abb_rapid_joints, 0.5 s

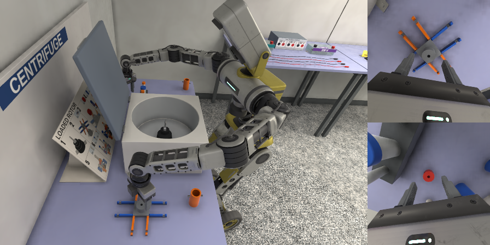R joints 74 58 -83 52 -93 79 -128, 499 -512 803, 0 0 -100, 85 53 0, 63. L joints 95 30 -120 60 -72 69 -133, 569 257 820, 0 0 -100, -36 93 0, 70. Torso joints 358. Base. Camera 644 703 1585, -32 -70 -64, -94 34 10
T_ROB_R: MoveAbsJ [73.8,57.9,-83.0,52.5,-92.6,79.2,-127.7], vmax, fine, tool0;
T_ROB_R: g_MoveTo 63.3;
T_ROB_L: MoveAbsJ [95.1,30.1,-119.7,60.1,-71.7,69.2,-133.3], vmax, fine, tool0;
T_ROB_L: g_MoveTo 70.0;
Set_torso [358.0];
Set_base [0.0,0.0,0.0];

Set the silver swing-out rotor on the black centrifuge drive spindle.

T_ROB_R: MoveAbsJ [73.8,57.9,-83.0,52.4,-92.6,79.3,-127.7], vmax, fine, tool0;
T_ROB_L: MoveAbsJ [93.8,29.8,-119.7,59.4,-72.0,68.1,-133.5], vmax, fine, tool0;
Set_base [-0.3,0.0,0.0];
